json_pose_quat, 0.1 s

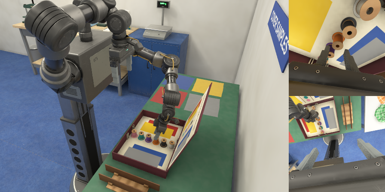R 343 -178 1362, 0 0 -100, 0 -100 0, 110. L 438 15 869, -29 -10 -95, 31 -95 0, 40. Base. Camera 699 -841 1752, -30 77 -56, 93 37 0
{"right": {"position": [0.343, -0.178, 1.362], "rotation": [0.002, -1.000, 0.001, -0.001], "gripper": 0.110}, "left": {"position": [0.438, 0.015, 0.869], "rotation": [0.025, 0.976, 0.155, -0.153], "gripper": 0.040}, "base": [0.000, 0.000, 0.000]}

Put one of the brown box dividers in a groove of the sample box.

{"left": {"position": [0.438, 0.015, 0.880], "rotation": [0.025, 0.976, 0.155, -0.154]}}
